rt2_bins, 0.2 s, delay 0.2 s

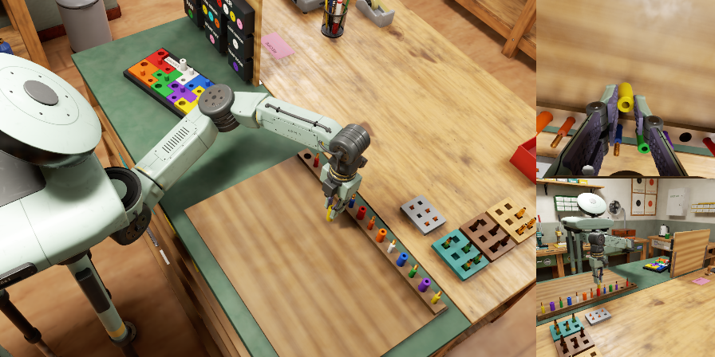R 701 -227 977, 0 0 -100, -19 98 0, 18. Base. Camera 130 -726 2079, 35 48 -81, 84 -54 4

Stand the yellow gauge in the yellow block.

0 117 170 132 128 128 147 234 128 128 128
